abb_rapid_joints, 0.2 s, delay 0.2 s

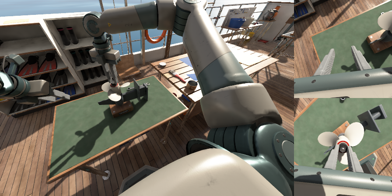R joints 114 25 -105 95 -69 84 112, 610 -96 258, 0 0 -100, -72 -69 0, 26. L joints 107 47 -97 125 74 -72 -116, 613 168 251, 50 -18 -85, -32 -95 0, 54. Torso joints 636. Base. Camera 125 -39 600, 59 -34 -73, -50 -87 0
T_ROB_R: MoveAbsJ [113.5,24.9,-104.9,94.9,-69.1,83.9,112.3], vmax, fine, tool0;
T_ROB_R: g_MoveTo 26.0;
T_ROB_L: MoveAbsJ [106.8,47.4,-97.0,125.5,73.7,-71.7,-116.4], vmax, fine, tool0;
T_ROB_L: g_MoveTo 54.0;
Set_torso [635.6];
Set_base [0.0,0.0,0.0];

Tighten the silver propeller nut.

T_ROB_R: MoveAbsJ [109.6,25.8,-99.3,95.1,-72.5,87.8,58.6], vmax, fine, tool0;
T_ROB_L: MoveAbsJ [106.7,47.4,-97.0,125.5,73.6,-71.7,-116.3], vmax, fine, tool0;
Set_base [-0.1,0.2,0.0];
